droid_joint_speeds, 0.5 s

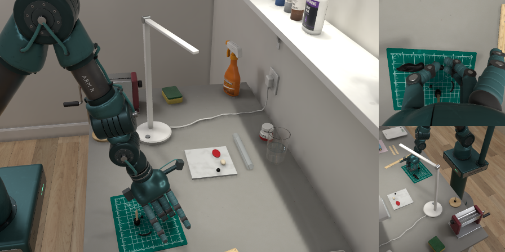R joints 5 31 136 0 -10 74, 507 -43 38, 39 -4 -92, 17 -98 11, 7, tips 0 -13 144, 35 95 135, 12 12 146, -12 11 146, -35 95 135. Camera 417 -812 852, 16 81 -56, 98 -18 2

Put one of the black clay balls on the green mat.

[0.04, 0.04, 0.04, -0.02, -0.08, -0.04, 0.90, 0.000, -0.010, 0.001, 0.000, 0.011, -0.008, 0.000, 0.006, 0.000, 0.000, 0.010, 0.001, 0.000, 0.011, -0.008]
